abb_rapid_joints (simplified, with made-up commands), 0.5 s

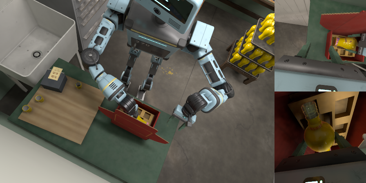R joints 109 10 -97 76 -91 61 164, 556 53 91, 9 32 -94, -99 16 -4, 88. L joints 92 51 -49 111 -112 96 35, 550 272 252, 42 -10 -90, -24 -97 0, 62. Torso joints 425. Base. Camera 820 -19 1137, -40 4 -92, -30 94 17
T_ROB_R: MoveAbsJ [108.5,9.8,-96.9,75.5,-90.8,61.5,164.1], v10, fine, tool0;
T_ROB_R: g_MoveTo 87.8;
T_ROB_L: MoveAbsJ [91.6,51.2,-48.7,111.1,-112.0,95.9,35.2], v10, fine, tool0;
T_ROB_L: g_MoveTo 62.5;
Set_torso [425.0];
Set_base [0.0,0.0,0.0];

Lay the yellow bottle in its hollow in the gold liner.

T_ROB_R: MoveAbsJ [106.5,8.4,-97.6,73.3,-92.0,59.8,163.4], v50, fine, tool0;
T_ROB_R: g_MoveTo 77.9;
T_ROB_L: MoveAbsJ [91.6,51.2,-48.7,111.2,-111.9,95.9,35.3], v10, fine, tool0;
